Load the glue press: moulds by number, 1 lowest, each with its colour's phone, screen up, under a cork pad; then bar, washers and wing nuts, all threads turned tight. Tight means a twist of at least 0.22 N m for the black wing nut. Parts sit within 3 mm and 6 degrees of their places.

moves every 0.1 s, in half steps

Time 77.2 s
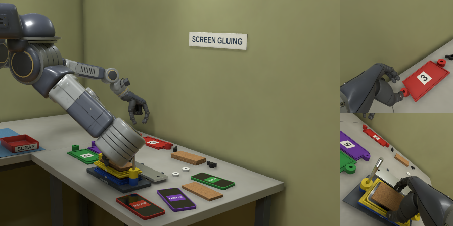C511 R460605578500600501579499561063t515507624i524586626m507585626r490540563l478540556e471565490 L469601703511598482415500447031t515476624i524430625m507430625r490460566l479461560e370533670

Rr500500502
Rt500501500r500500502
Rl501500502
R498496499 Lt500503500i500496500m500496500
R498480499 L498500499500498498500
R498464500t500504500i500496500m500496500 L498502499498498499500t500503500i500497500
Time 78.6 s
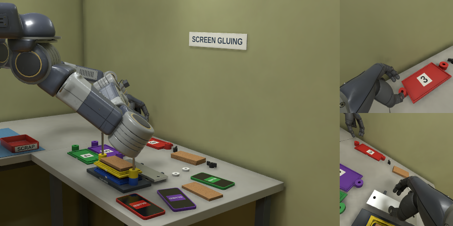C511 R471596603493599511582499557037t515520624i523572625m506572625r490540565l479539559e476565509 L469603703517596476419500442038t515479624i524427625m507426625r490460566l479461560e369537670

R548510595512506505500t500500501i500501500m500501500r500500501e507494564 L498504499497496497500
R548510595512506505500e506490567 L496506499495496497500
R548508595512506505500t500498500e504486567 L498506499495496495500
R548506595514504505500e500484570 L498506499495496495500
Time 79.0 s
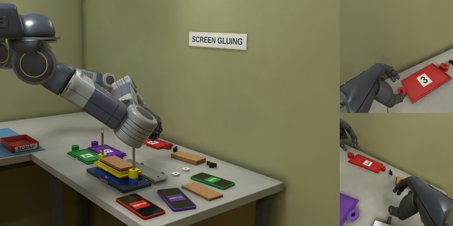C511 R482598625489598518585500553037t515520625i523573625m506573625r490540566l479539559e478562524 L469605703521594474421501439038t515479624i524427625m507426625r490460566l479461560e368539670

R550504597514504505500e498480570 L498504499495496497500
R550504595512506505500e495476575 L498504499495496497500
R550504595511506503500e489472581 L498504499495496497500
R549506593511506503500e481472583 L498506499497496497500
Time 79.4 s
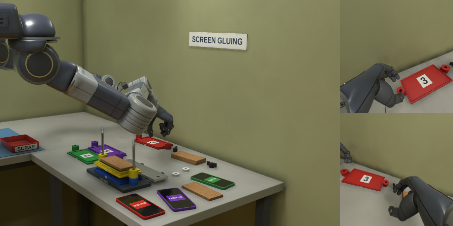C511 R492599647485595526587500550038t515520624i523573625m506573625r490540566l479539559e476557540 L469607703524593471423500437038t515479624i524427625m507426625r490460566l479461560e367541669

R546510590512506505500e475470584 L497504497497496495500
R542516580512506505500 L497504497495496495500
R532522556511506503500 L497504497495496497500
R520528532509504502500 L499504496498496499500
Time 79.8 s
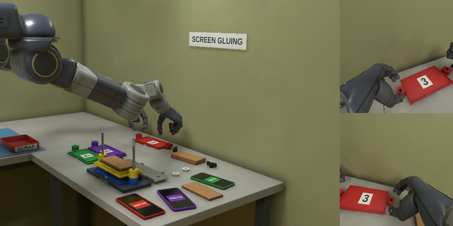C511 R500603665481592534588501547038t515520624i523573625m506573625r490540566l479539559e470552557 L469608704528591469425500434038t515479624i524427625m507426625r490460566l479461560e366543669

R511530512 L499502496498496499500
R506526501504502499500 L499500496498498499500
R501518496
hold
